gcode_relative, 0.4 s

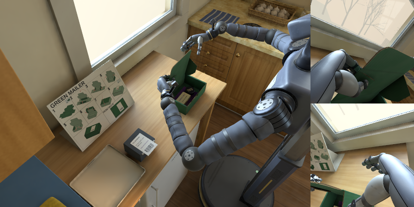R 610 -165 1118, -5 85 -52, 99 -1 -12, 96, tips 15 -9 124, 21 103 125, 4 103 126, -12 103 122, -27 99 105. L 590 66 1081, 1 -95 -31, -99 4 -16, 2, tips 13 -37 123, 17 -54 125, 4 -54 124, -12 -57 120, -28 -76 109. Base. Camera 114 882 1957, 38 -53 -76, -81 -58 0

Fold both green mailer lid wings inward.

T1 G91 G1 X-9.3 Y41.9 Z28.5 A-20.9 B10.4 C2.6 S96.0
T2 G91 G1 X-33.0 Y1.8 Z-13.7 A-0.5 B-17.5 C0.3 S0.0
T2 M100 (thumb) 1.9 -11.1 -8.6
T2 M100 (index) -0.2 4.9 -4.8
T2 M100 (middle) 0.0 2.1 -2.1
T2 M100 (ring) 0.0 3.0 -1.0
T2 M100 (little) -0.1 2.8 0.0
